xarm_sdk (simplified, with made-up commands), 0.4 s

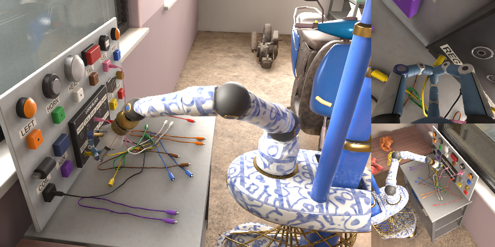R 695 107 69, 65 0 -76, 23 -95 20, 0, tips 0 -7 133, 7 3 131, -5 5 134. Base. Camera 264 972 742, 11 -85 -51, -99 -13 1
arm.set_servo_cartesian([694.7, 106.9, 69.4, 165.5, -38.0, 22.8])
arm.set_gripper_position(0)
arm.move_thumb(0.0, -7.0, 133.3)
arm.move_index(6.8, 3.2, 130.8)
arm.move_middle(-5.4, 5.5, 134.5)
base.move(0.0, 0.0, 0.0)

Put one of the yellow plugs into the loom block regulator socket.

arm.set_servo_cartesian([692.4, 107.1, 70.0, 165.5, -38.0, 22.8])
arm.set_gripper_position(97)
arm.move_thumb(0.0, -15.8, 132.7)
arm.move_index(12.9, 8.2, 132.8)
arm.move_middle(-15.3, 8.2, 132.1)
